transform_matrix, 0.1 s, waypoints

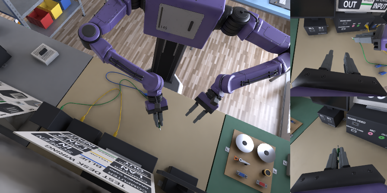R 565 52 108, 61 39 -69, 53 -85 -1, 10. L 500 190 149, 67 -38 -64, -49 -87 0, 36. Base. Camera 777 -4 869, -39 -6 -92, -29 96 6
right matrix: 0.590 0.534 0.606 0.565 0.366 -0.846 0.388 0.052 0.719 -0.007 -0.695 0.108; gripper: 0.010
left matrix: 0.558 -0.491 0.669 0.500 -0.316 -0.871 -0.376 0.190 0.767 -0.002 -0.641 0.149; gripper: 0.036
base: 0.000 0.000 0.000

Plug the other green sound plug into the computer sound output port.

right matrix: 0.672 0.009 0.741 0.611 0.004 -1.000 0.008 -0.033 0.741 -0.002 -0.672 0.095; gripper: 0.000
left matrix: 0.558 -0.491 0.669 0.501 -0.316 -0.871 -0.375 0.190 0.767 -0.002 -0.641 0.149
